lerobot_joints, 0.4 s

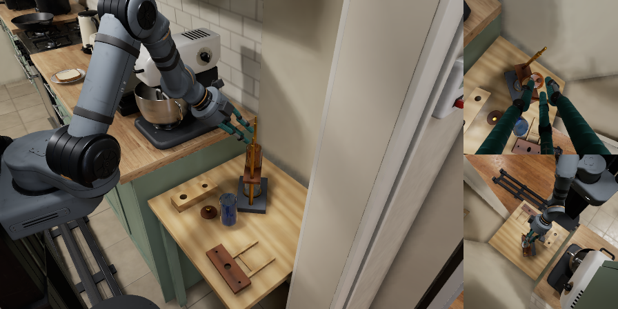R joints 54 -89 34 122 77 -30 62, 605 43 294, 65 -4 -76, 75 -4 66, 29. Torso joints 880. Base. Camera 184 -699 890, 35 70 -62, 89 -46 -1
{"j1.pos": 54.2, "j2.pos": -89.3, "j3.pos": 34.1, "j4.pos": 121.7, "j5.pos": 76.7, "j6.pos": -30.2, "j7.pos": 61.7, "grip.pos": 23, "t1.pos": 880.2, "forward.pos": 0.0, "left.pos": 0.0, "turn_left.pos": 0.0}

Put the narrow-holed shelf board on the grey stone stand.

{"j1.pos": 53.5, "j2.pos": -88.8, "j3.pos": 32.9, "j4.pos": 122.7, "j5.pos": 77.5, "j6.pos": -29.7, "j7.pos": 60.5, "grip.pos": 23, "t1.pos": 880.4, "forward.pos": 0.0, "left.pos": 0.2, "turn_left.pos": 0.0}
